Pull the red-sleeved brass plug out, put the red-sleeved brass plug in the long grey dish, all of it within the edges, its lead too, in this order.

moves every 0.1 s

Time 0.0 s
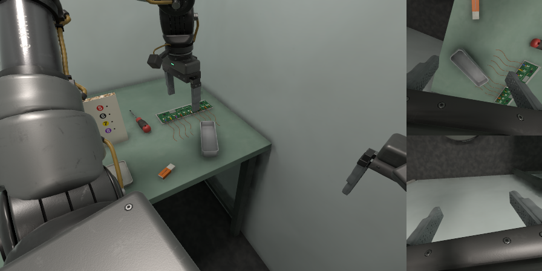C540 R575584295500600500435500576110e579485233 L484582383500600500435500576110e433499349

hold
R500503500 L500503500
R500510500e500509500 L500510500e500509500
R500518500e500518500 L500518500e500518500
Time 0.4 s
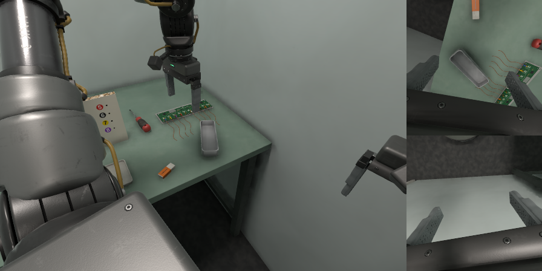C540 R575585295500600500435500576110e579485234 L484583383500600500435500576110e434498349

R500523500e500523500 L500523500e500523500
R500523500e501522500 L500523500e499523501
R500520499e500521499 L500520499e500521500
R500513500e499516498 L500512499e500515498
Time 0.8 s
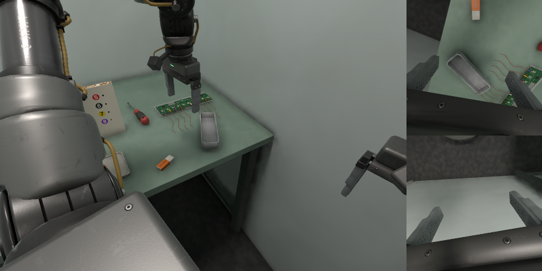C540 R575584295500600500435500576110e579485234 L484583383500600500435500576110e433498349

hold
hold
R500499499
L500501500
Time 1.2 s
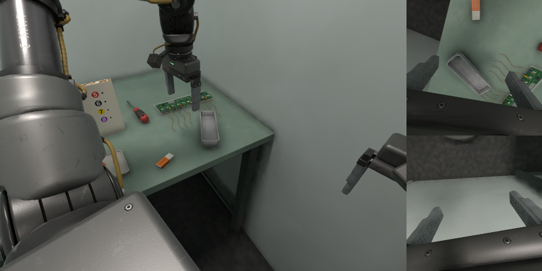C540 R575584295500600500435500576110e579485234 L484582383500600500435500576110e433499349

hold
L500501501500501500460
L498502507500506502460
L496503516501512504460
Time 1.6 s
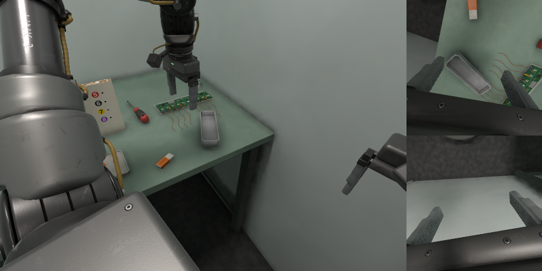C540 R575584295500600500435500576110e579485234 L484583385498600500439499580088e435499349

L496504522501516506460
L495505525502518506460
L494506526502519507460
L494505525502519506466
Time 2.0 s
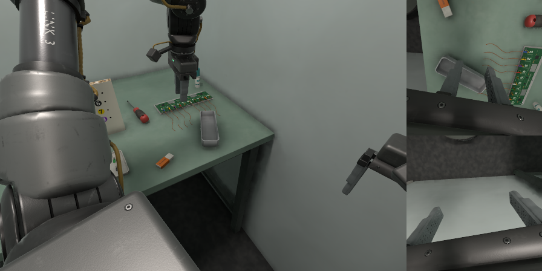C540 R575584295500600500435500576110e579485233 L481585395489599503463493593030e444497351

L494505525501519506500
L495505525502519506500e519504507
L495506526502519507500e517508509
L495507525502519507500e516508508
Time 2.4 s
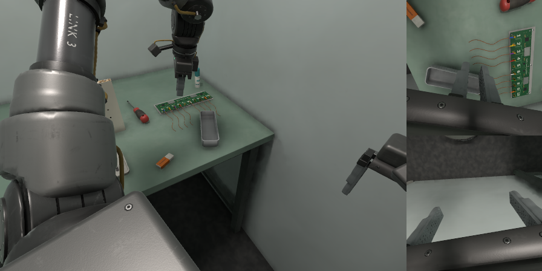C540 R575584295500600500435500576110e579485234 L479587406482598509490489599018e452499353

L495507526502519507500e515508507
L495507525502518506500e511510509
L495507525502518506500e510511509
L495508525502519506500
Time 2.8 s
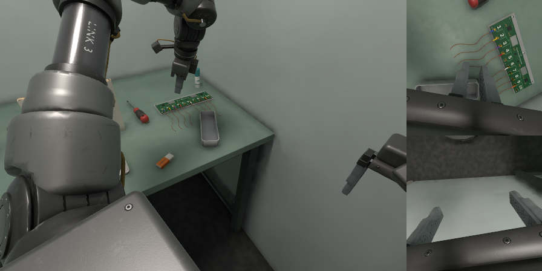C540 R575584295500600500435500576110e579485234 L477591417477596516518488598018e458503357

L495509526502519506500e509511508
L495509525502519507500e506513509
L496510524501519507500
L496511524501519506500
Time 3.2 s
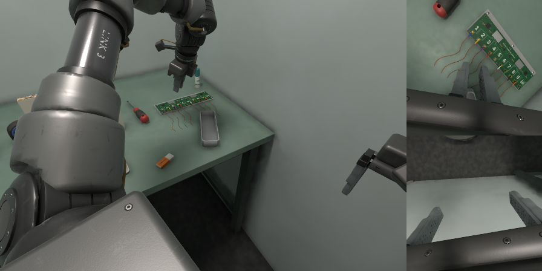C540 R575584295500600500435500576110e579485234 L475595427473593524545490589018e461508360

L496511524502519506500
L496512523502519506500
L496514521502519506500
L497516520502519506500
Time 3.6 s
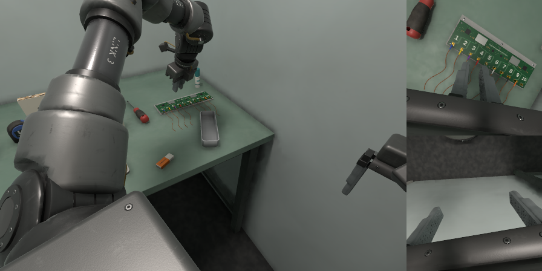C540 R575584295500600500435500576110e579485234 L473601437473590534568493573018e464512363

L497519518502519506500
L498520516502519506500
L499519512502517506500
L500516509501514505500
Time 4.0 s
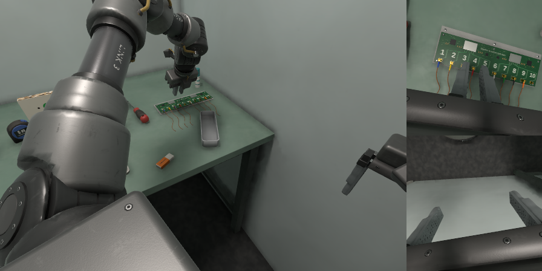C540 R575584295500600500435500576110e579485233 L472609443475587542585499553018e465516365

L500510505501509503500
hold
hold
hold
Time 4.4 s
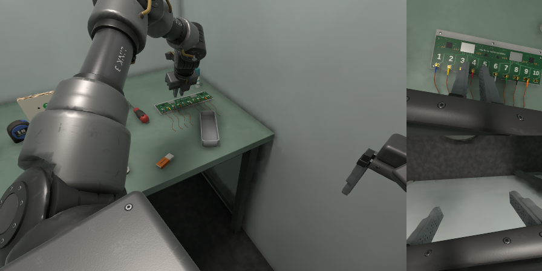C540 R575584295500600500435500576110e579485234 L472610444476587544588500548018e465518366

hold
L501508501500499499500
L501516502500498499500
L501521502500497500500
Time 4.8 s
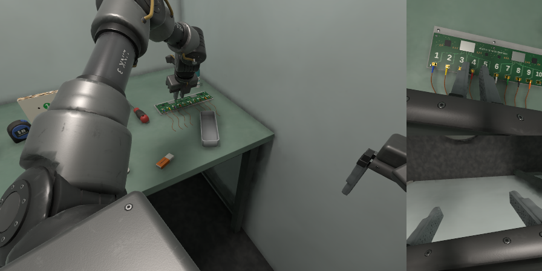C540 R575584295500600500435500576110e579485234 L473615444476587544587499549018e465520367

L501521502500497500500
L500517501
L500512500
L500507499
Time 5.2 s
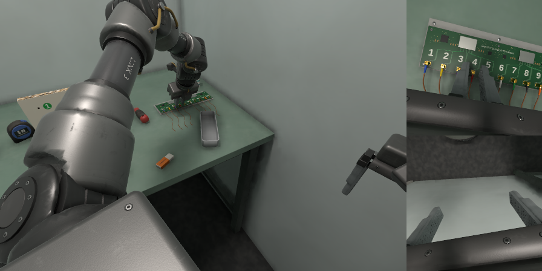C540 R575584295500600500435500576110e579485234 L473621445475587543586500551018e467525368

hold
hold
hold
L500499499500500500483
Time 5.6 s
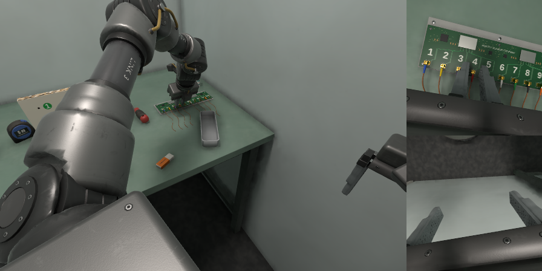C540 R575584295500600500435500576110e579485234 L473622445475587543586500551018e467526369

hold
L500500500
hold
L500500500
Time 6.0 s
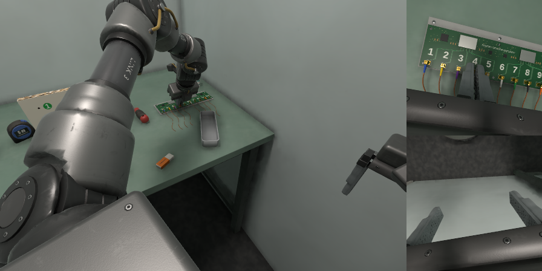C540 R575584295500600500435500576110e579485234 L473622445475587543586500551004e467526369

hold
hold
hold
L500498500
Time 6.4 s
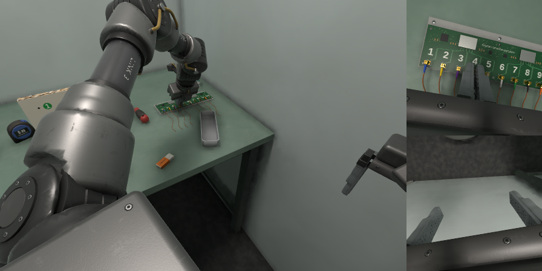C540 R575584295500600500435500576110e579485234 L473622445475587543586500551004e467525369

L500496500
L500493500
L500490500
L500487500
